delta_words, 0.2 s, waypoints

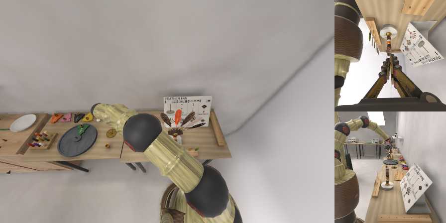R -140 637 388, 81 59 5, -6 0 100, 0. Base. Camera 938, 0 79 62, 100 -1 0

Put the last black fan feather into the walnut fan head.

R right 5 down 3 away 1 tipnear 1 close 1
